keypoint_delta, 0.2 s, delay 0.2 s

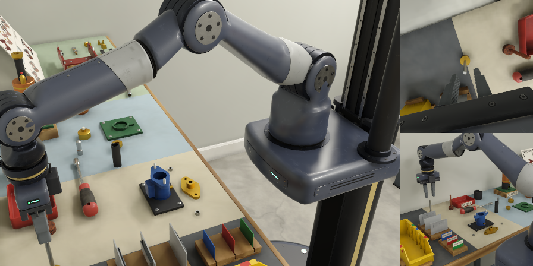R -275 540 558, 1 100 0, -40 0 91, 30. Base. Camera 1519, 0 52 85, 100 0 0

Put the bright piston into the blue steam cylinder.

R501519499501500499500500499 B500500500
